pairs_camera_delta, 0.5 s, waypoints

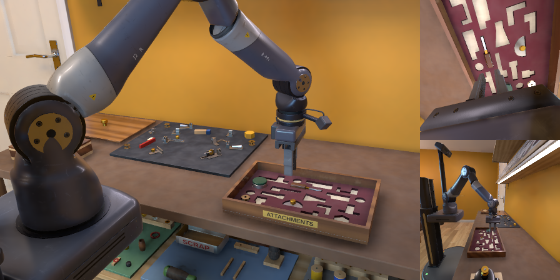R 200 69 997, 6 92 38, -42 37 -83, 23. Base. Camera 515, -6 -92 -38

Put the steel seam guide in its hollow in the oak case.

position x=-171 y=-36 z=+108 rotation rx=-0.8 ry=-9.9 rz=-3.9 | base forward=+0 left=+0 turn_left=+0.0
